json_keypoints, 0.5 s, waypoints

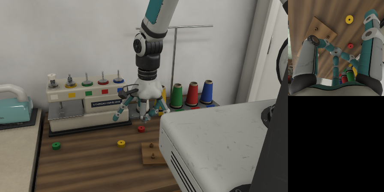R 492 137 112, 0 0 -100, 88 -47 0, 27, tips 0 -22 132, 99 -32 140, 13 17 133, -13 17 133, -100 -33 140. Base. Camera -156 340 524, 86 -26 -44, -28 -96 2
{"arm": {"points": [492.1, 137.3, 231.6, 471.9, 147.9, 111.5, 512.9, 126.0, 111.7], "thumb": [0.0, -21.6, 132.1], "index": [98.8, -32.0, 140.3], "middle": [12.8, 17.0, 132.6], "ring": [-12.7, 16.7, 132.8], "little": [-99.9, -32.5, 140.0]}, "base": [0.0, 0.0, 0.000]}

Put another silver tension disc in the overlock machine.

{"arm": {"points": [552.2, 228.4, 299.3, 537.0, 232.2, 179.3, 567.8, 223.8, 179.3], "thumb": [0.0, -17.2, 129.3], "index": [93.1, -29.7, 143.7], "middle": [9.9, 13.1, 130.0], "ring": [-10.1, 12.8, 130.0], "little": [-99.7, -32.7, 140.5]}, "base": [-0.1, 0.4, 0.000]}
